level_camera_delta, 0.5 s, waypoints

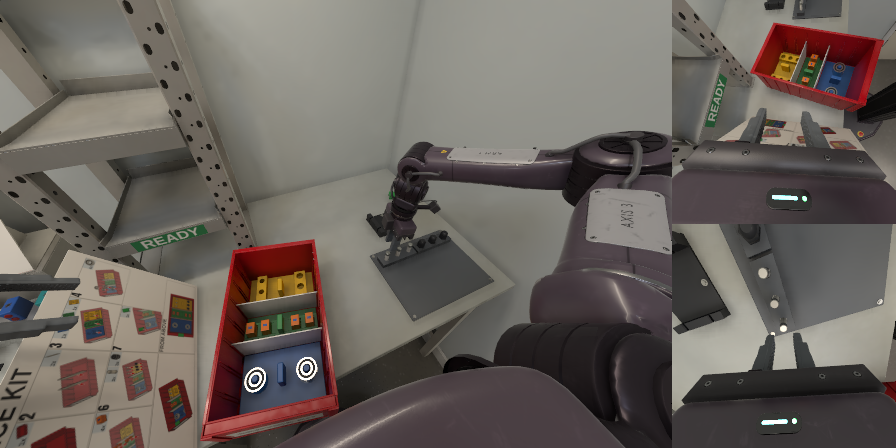R 174 543 457, -6 100 -1, 18 0 -98, 26. L -387 309 147, 46 77 45, 46 23 -86, 50. Base. Head -24 45. Camera 645, 0 71 70, 100 0 0

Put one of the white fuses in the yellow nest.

R498551501500500500500 L500500500 B500500500 E501500
